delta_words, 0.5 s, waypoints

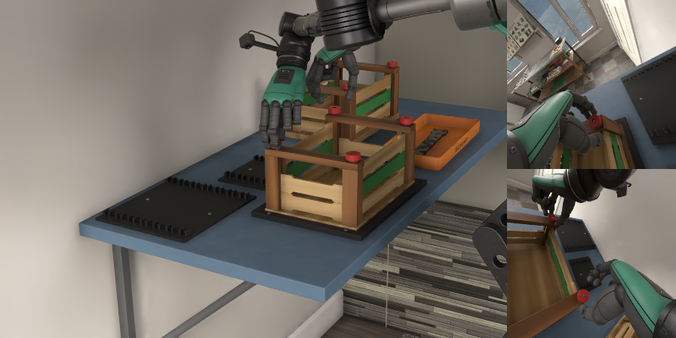R 158 486 1748, 1 100 -1, -99 1 -11, 46, tips 15 16 124, 24 77 126, 6 77 125, -10 40 66, -22 39 59. L 30 511 1543, 0 100 0, 33 0 94, 35, tips 15 -22 124, 24 -71 126, 6 -71 126, -10 -40 66, -21 -39 59. Base. Camera 667, -1 35 94, 100 3 0

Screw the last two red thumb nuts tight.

R open 1t500500500i500499500m500500500r500500500l500500500 L left 5 near 3 cw 8 close 30t502474494i498518497m500518496r500500497l500500498 B500500500
